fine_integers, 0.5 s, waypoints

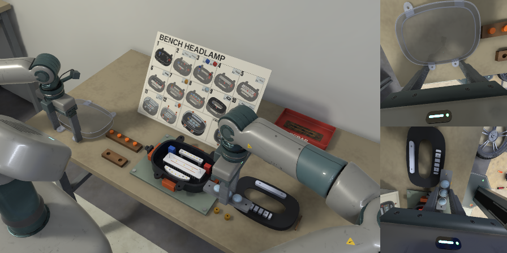R 465 -158 75, -1 -1 -100, -99 -11 1, 33. L 366 431 14, 0 0 -100, 10 -99 0, 98. Camera -15 -396 840, 57 44 -70, 63 -78 2
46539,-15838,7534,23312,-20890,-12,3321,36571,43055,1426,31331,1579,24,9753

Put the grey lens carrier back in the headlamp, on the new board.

49024,-1639,9647,23390,-20943,-44,29,36555,43056,1476,31315,1583,85,8749
